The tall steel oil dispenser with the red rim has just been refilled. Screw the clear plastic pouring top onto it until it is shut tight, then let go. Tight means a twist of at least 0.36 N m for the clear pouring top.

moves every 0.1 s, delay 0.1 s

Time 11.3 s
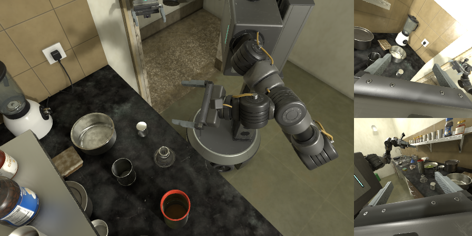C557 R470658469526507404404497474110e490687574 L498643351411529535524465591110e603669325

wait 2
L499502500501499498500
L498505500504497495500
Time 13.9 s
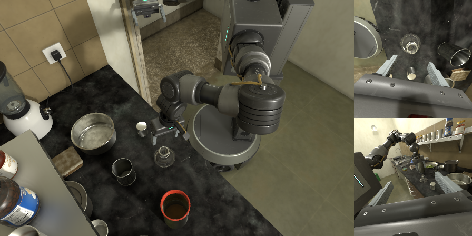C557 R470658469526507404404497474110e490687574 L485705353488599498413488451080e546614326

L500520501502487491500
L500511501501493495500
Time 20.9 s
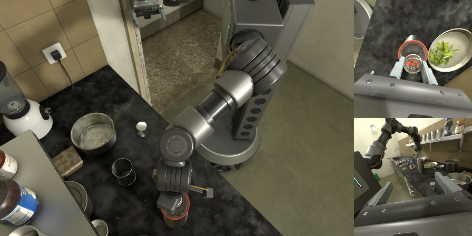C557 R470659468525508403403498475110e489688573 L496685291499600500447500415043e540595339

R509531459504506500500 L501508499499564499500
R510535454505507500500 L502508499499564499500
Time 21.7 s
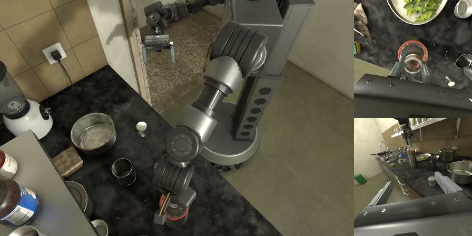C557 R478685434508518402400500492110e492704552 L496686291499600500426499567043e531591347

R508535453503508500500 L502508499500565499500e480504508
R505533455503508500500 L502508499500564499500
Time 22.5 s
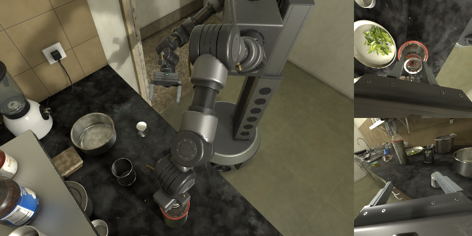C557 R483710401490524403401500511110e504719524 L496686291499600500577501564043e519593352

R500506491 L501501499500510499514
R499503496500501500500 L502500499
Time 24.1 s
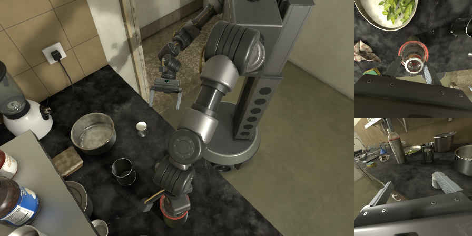C557 R483713397487524404401500513110e505720521 L496686291499600500456499590057e529590349

L500500500500440499500
L500500501499440500500
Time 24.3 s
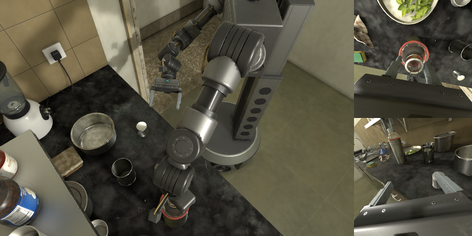C557 R483713397487524404401500513110e505720521 L496686291500600500424500565057e530591348

L500500500499441500500
L500499500500441500500
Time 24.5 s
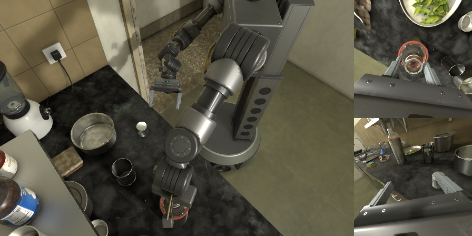C557 R483713397487524404401500513110e505720521 L496686291500600500404500529057e533591346

L500499500500441500500
L500500501500440500500
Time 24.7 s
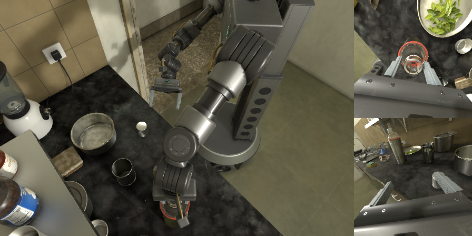C557 R483713397487524404401500513110e505720521 L496686291500600500401500489057e536592344

L500500500500440500500e508506491
L500500500500441500500
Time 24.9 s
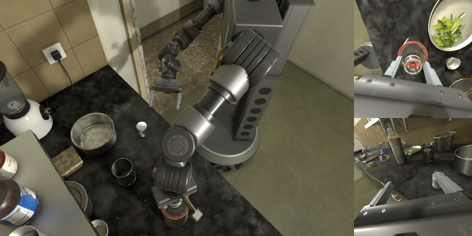C557 R483713397487524404401500513110e505720521 L496686291500600500414500450057e538593342

L500500500500443500500
L500500501501451500500
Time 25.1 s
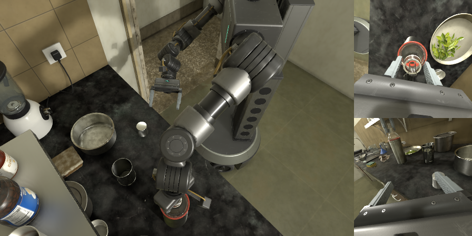C557 R483713397487524404401500513110e506720521 L496686291500600500441500419057e539594340

L500500500501462500460
L500500500500479500460
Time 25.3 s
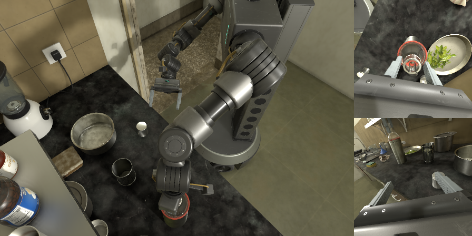C557 R483713397487524404401500513110e506720521 L496686291500600500473500404057e541596338

L500500501500492500460
L500499501500499500460
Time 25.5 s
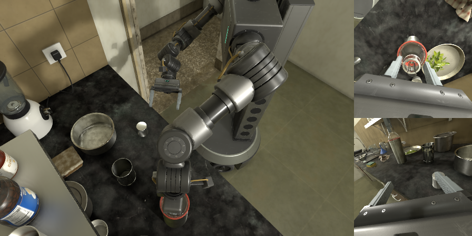C557 R483713397487524404401500513110e506720521 L496686291500600500491500400050e542597337

L501500501500501500490
L501500501500501500490
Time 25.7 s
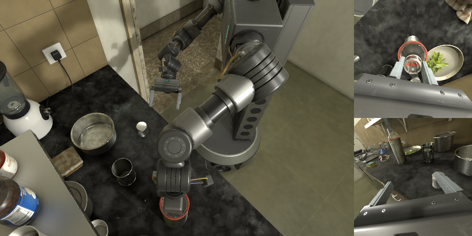C557 R483713397487524404401500513110e506720521 L496686291500600500492500400043e542597337

L500499500500500500490
L500499500
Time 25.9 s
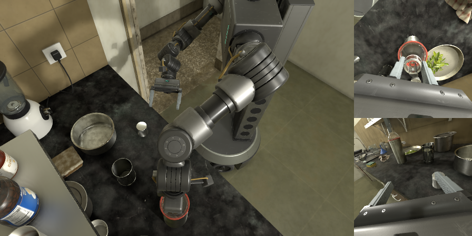C557 R483713397487524404401500513110e506720521 L496686291499600500491499400043e542597337

hold
hold
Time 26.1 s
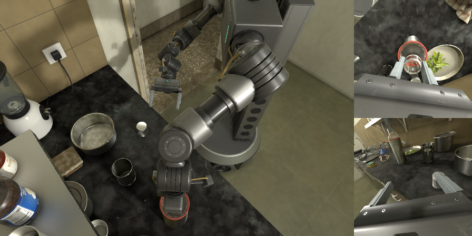C557 R483713397487524404401500513110e506720521 L496686291500600500492500400043e542597337

hold
hold
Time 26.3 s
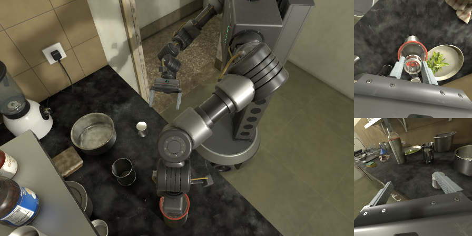C557 R483713397487524404401500513110e506720521 L496686291500600500492500400043e542597337

hold
hold
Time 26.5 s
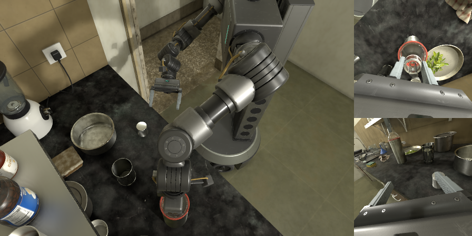C557 R483713397487524404401500513110e506720521 L496686291499600500492500400043e542597337

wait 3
L500502501
L500506501500502500500
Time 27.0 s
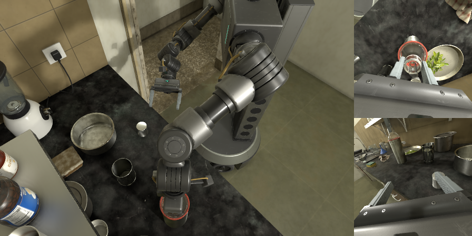C557 R483713397487524404401500513110e506720521 L496686291500600500492500400043e542597337

L500506500500513500500
L500506499501528499500
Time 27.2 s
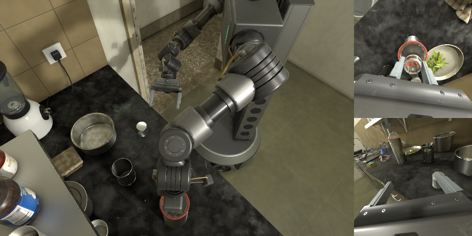C557 R483712397487524404401500513110e506720521 L496686291499600499490499401043e542597337

L500506499501544499500
L500507499500555499500e489493510
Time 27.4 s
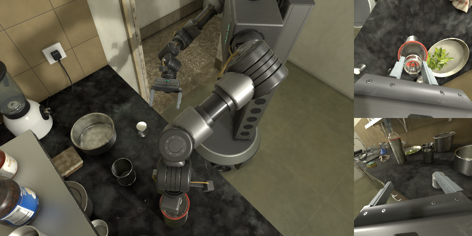C557 R483713397487524404401500513110e506720521 L496686291500600499468499405043e541597338

R500500499 L500507499500561499500e488492511
L499507499500564499500e486494511
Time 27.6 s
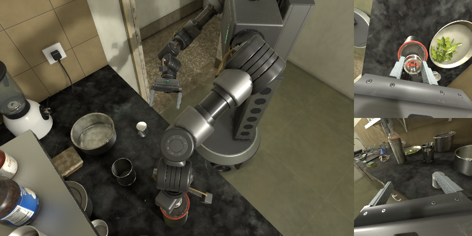C557 R483713397487524404401500513110e506720521 L496686291499600500434499425043e540595339

L499507499500564499500e487495510
L499507499500563499500e487496510
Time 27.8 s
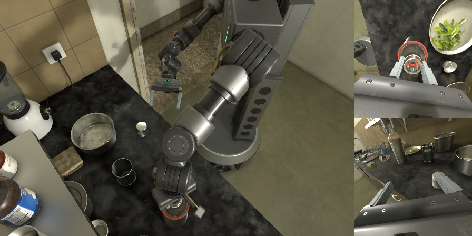C557 R483712397487524404401500513110e506720521 L496686291499600500409499459043e537593342

L499507499500564499500e486497509
L499507500500563499500e485498509
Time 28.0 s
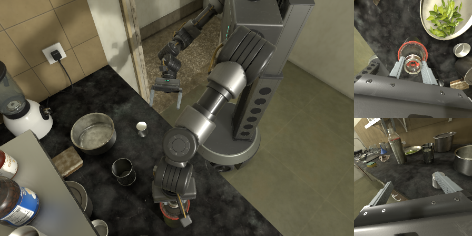C557 R483712397487524404401500513110e506720521 L496686291499600500400499501043e535592344

L500507500500564499500e484499509
L500507500500564499500
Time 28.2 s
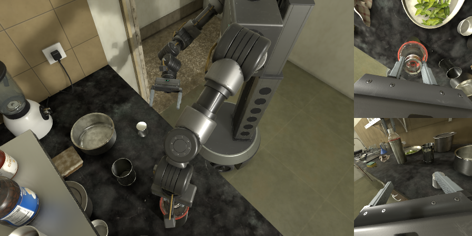C557 R483712397487524404401500513110e506720521 L495686291499600500409499542043e533591346

L500507500500564499500
L500507500500562499500
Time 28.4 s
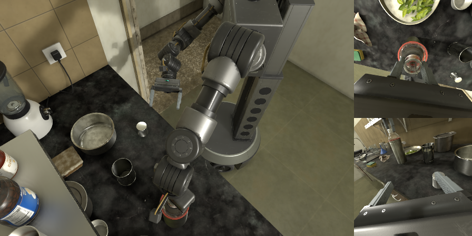C557 R483712397487524404401500513110e506720521 L495686291499600500436499577043e530591348

L500507500500552499500
L500506500499541499500
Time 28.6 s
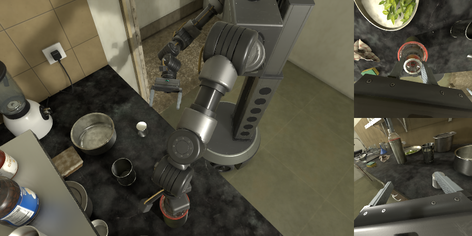C557 R483712397487524404401500513110e506720521 L495686291499600500472499596043e527591349

L500503500499524499500
L500499499
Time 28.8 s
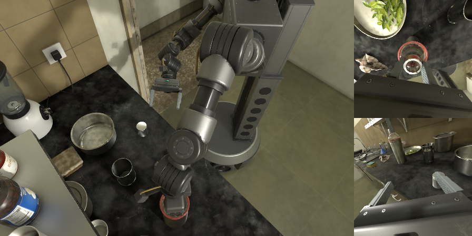C557 R483712397487524404401500513110e506720521 L495686291500600500496500600043e525591350

L500497500
L500494501
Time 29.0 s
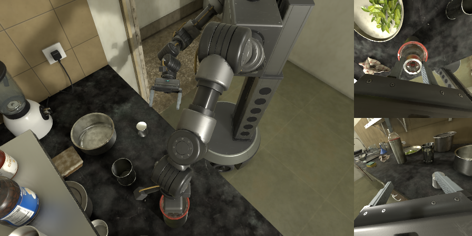C557 R483713397487524404401500513110e506720521 L495686291500600501500499600043e525591350

L500491506
L498488512
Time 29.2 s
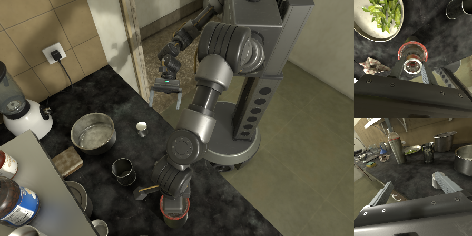C557 R483713396487524404401500513110e505720521 L495686291500600500500500600043e525591351

L496488522500500501500e511485509
L494489531e524482506
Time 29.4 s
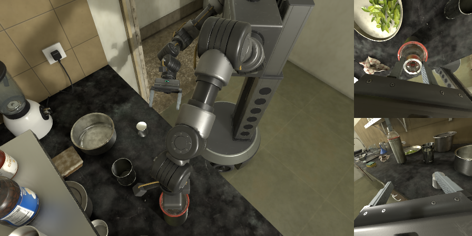C557 R483713397487524404401500513110e505720521 L495684294500600500500500600043e525589353

L494492541e531482503
L494494547e530486501
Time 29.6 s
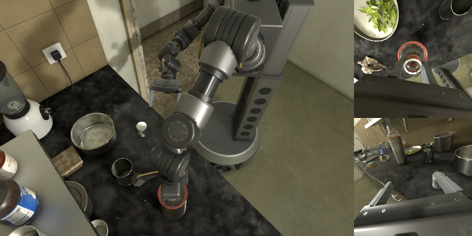C557 R483713397487524404401500513110e505720521 L493683300500600499499501600043e528586355

L493496550e525490500
L492497550e521493500
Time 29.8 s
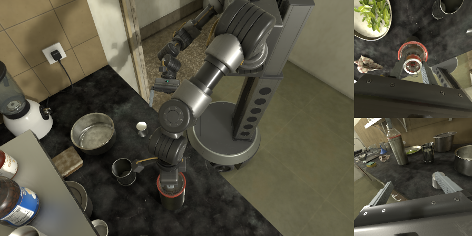C557 R483713397487524404401500513110e505720521 L492682309500600499500501600043e534582355

L492498549e518496497
L492498549e517500493
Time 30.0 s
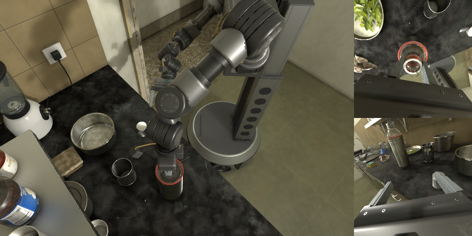C557 R483713397487524404401500513110e505720521 L490682319500600499500501600043e539581356

L492498550e515505488
L492498550e512509484
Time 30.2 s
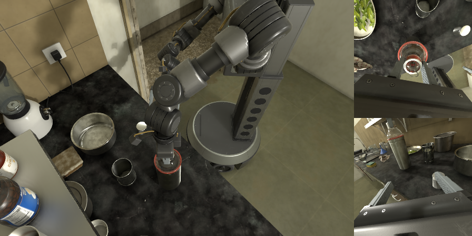C557 R483713397487524404401500513110e505720521 L489682329500600499500501600043e542580355

L492498549e507512482
L492498549e502515481
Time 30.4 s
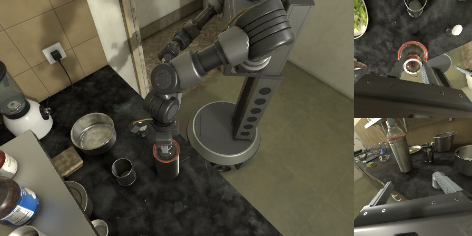C557 R483713397487524404401500513110e505720521 L487682338500600499500501600043e544582352

L492498550e496518482
L492498550e489519484
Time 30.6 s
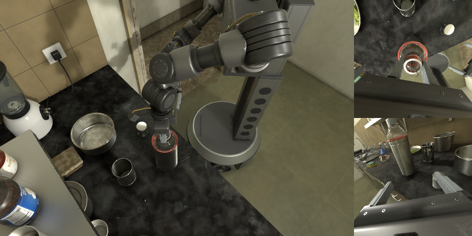C557 R483713397487524404401500513110e506720521 L486682348500600499499501600043e545584349

L492498549e484513492
L493498546e482507499
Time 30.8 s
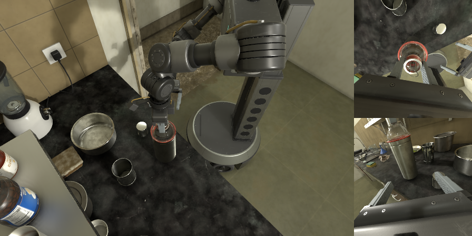C557 R483713397487524404401500513110e506720521 L484682358500600499499501600043e543588345

Re492493505 L496498531
Re483486510 L499498514
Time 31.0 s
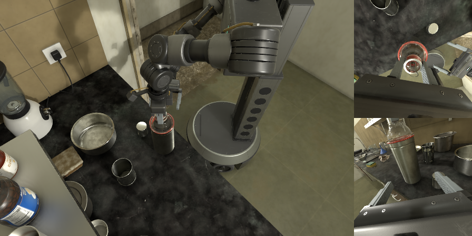C557 R483713397487524404401500513110e506720521 L482682366500600499499501600043e539589345

Re478480512
Re479478510 L500498501
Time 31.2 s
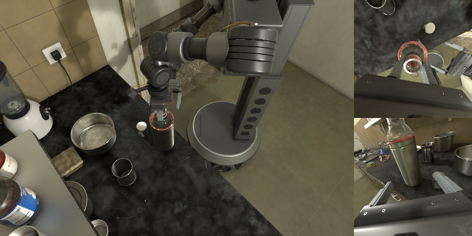C557 R483713397487524404401500513110e503717522 L482682368500600500499500600043e538589345

R500501497e484481505 L498499513e492501501
R499502493e491487497 L496499528e483503504
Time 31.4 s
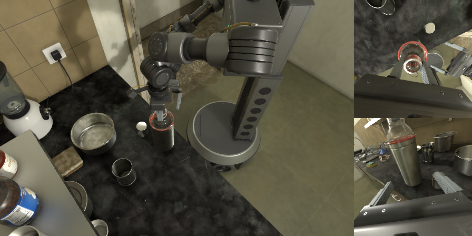C557 R483713396487524404401500513110e498713524 L482682368500600500499500600043e538590345

R498504484e498492486 L495501533e479506503
R497505476 L496503527e482505504
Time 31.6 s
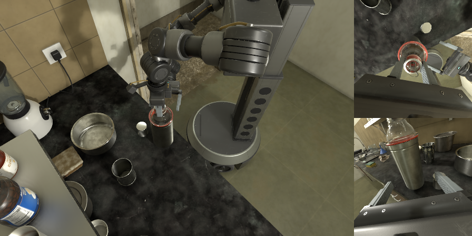C557 R482713395487524404401500513110e496710524 L481682374500600499500501600043e535590346

R497507470 L498506516501500500500e487504503
R497508468 L500506507e493502503
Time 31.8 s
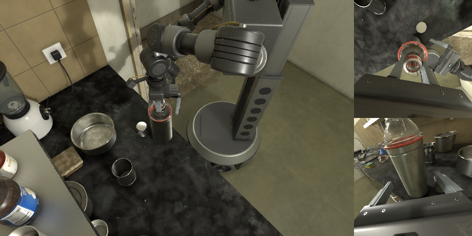C557 R482715389487524404401500513110e496709520 L480684379500600499500501600043e531591347

R497507472 L501504503
R498506477 L500502502
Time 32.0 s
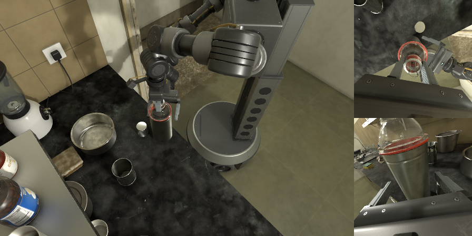C557 R481716383488524404401500513110e498708514 L480685380500600500500500600043e529592347

R498503484 L500500502
R499502490500500500460e500494489
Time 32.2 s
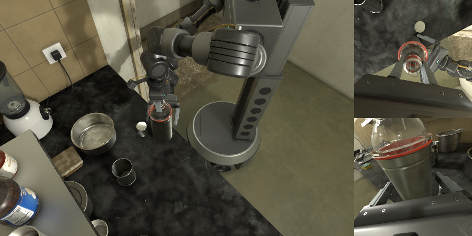C557 R480717378488524404401500513110e499707509 L480686380500600500500500600043e529592347

R500501495500500500460e498495495
R500500499500500500460e498497499
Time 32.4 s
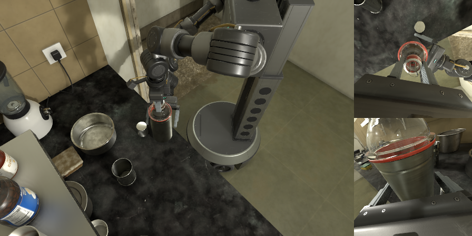C557 R480718377488524404401500513110e499706506 L480686380500600500500500600043e529592347

R500499500500500500460
R500499501500500500460
